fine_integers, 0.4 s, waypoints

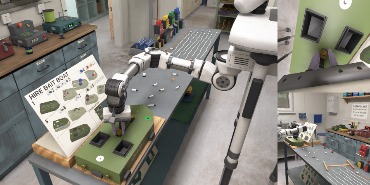R 589 404 102, 0 0 -100, 83 56 0, 27. Base. Camera 164 1028 790, 39 -74 -55, -89 -45 -2
58883,40388,10155,-14705,-27725,44,2655,0,0,0

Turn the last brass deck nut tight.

59193,40357,10148,-25392,-18400,22,2357,0,-8,0
